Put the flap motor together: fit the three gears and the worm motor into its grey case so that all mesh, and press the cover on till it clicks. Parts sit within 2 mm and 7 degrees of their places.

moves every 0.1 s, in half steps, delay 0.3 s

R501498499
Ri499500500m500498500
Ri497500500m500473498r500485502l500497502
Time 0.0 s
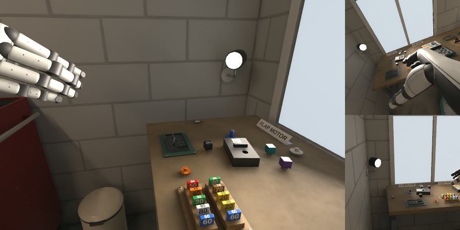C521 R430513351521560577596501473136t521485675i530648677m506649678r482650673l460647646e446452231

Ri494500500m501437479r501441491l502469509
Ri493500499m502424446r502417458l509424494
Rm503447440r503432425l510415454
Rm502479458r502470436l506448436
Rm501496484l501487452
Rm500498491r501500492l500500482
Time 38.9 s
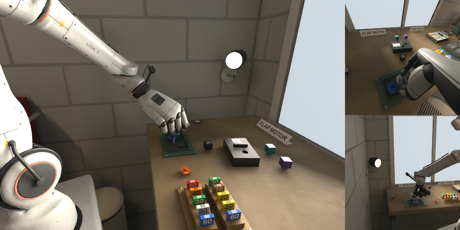C521 R503577408521591535580504441000t524551655i526578657m509564589r486560580l469559573e420471320

hold
hold
hold
R501500499
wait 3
R500500497
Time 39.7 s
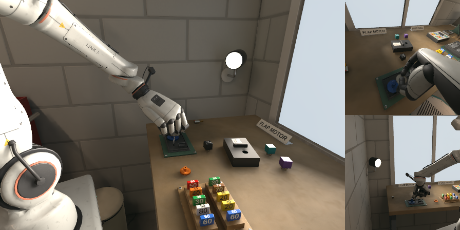C521 R503577408521591535581504441000t524551655i526578657m509564589r486560580l469559573e420471321

R500502497
R500504497
R501506499
R501504499
R500504500
R499504499
R500504497
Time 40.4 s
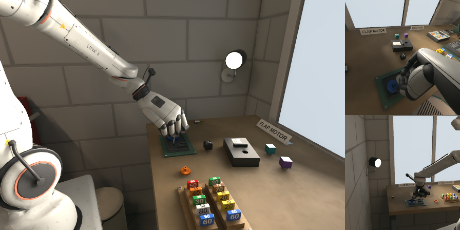C521 R503579408521591535581504441000t524551655i526578657m509564589r486560580l469559573e420471321

R500504497
hold
R500504500
R500506500
R500510497
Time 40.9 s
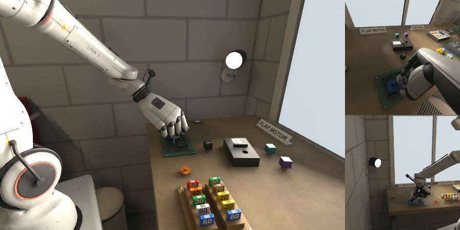C521 R503580408521591535581504441000t524551655i526578657m509564589r486560580l469559573e421471322

R500510497
R501508499
R501508499
R500508497
R499508499
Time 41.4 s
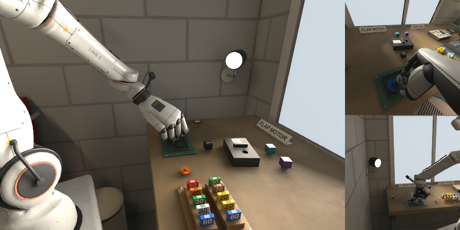C521 R503582408521591535581504441000t524551655i526578657m509564589r486560580l469559573e421471323

R499506499
R501504499
hold
hold
hold
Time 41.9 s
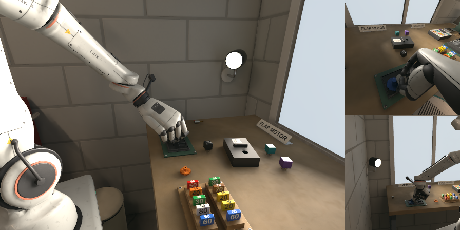C521 R503584408521591535581504441000t524551655i526578657m509564589r486560580l469559573e422471324

R500498497t501504498i501496498
Rt499500500i500499500
Rt500499500i500501500
Rt500498500i500502500
Rt500497500i499503500
Rt500494500i499509500m500497505r500500504l500499502
Rt500496500m500500507r500498505l501497508
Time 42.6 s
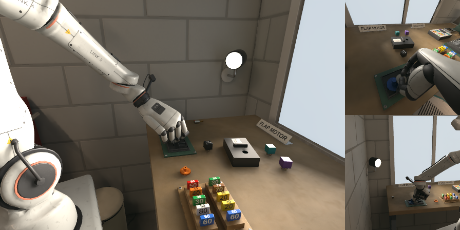C521 R503584408521591535581504441000t524551655i526578657m509564589r486560580l469559573e422471324

Rt500499500m500500508r500500508l500498505
Rm500500509r500499506l500499503
Rr500500505l500500502
Rm500499505
Rm500500503r500500503l501500502
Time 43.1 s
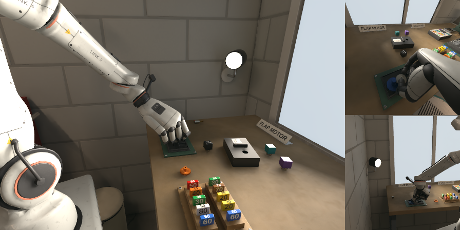C521 R503584408521591535581504441008t524546655i525587657m509563598r486559587l469557578e422471324

Rl501500502
Rr500499502l501500502
Rm500500501r500499502l500500502
R499488499l500500502
R500468497r500499501
R499454482500506497500l501499501
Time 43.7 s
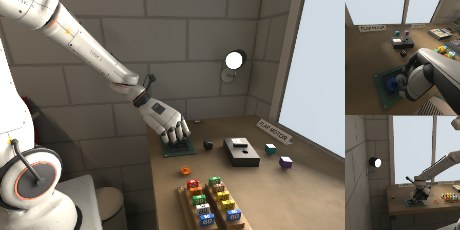C521 R503584408521591535581504441007t524547655i525588657m509562605r486558592l470556582e422471324

R497452452501518496500l501499501
R494464435501528496500t500498500i499501500
R493480436501534496500
R494494446501538493500
R496498453501538493500i500500499
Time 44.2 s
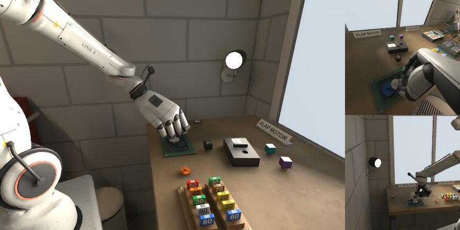C521 R503575401526591534575503434007t524547655i525588657m509562605r486557594l470555584e419471318

R494500455500538494500
R494502455500538494500
R496502456501538493500
R496502456500538492500
R496500456499538493500
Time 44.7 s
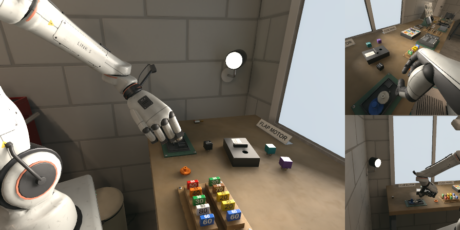C521 R501573386541588523546501411009t524545655i525588656m509562605r486557594l470555584e418471316

R497500458500538494500
R499502456500536494500
R497506458500536494500
R497508460499532496500
R499510462499526496500
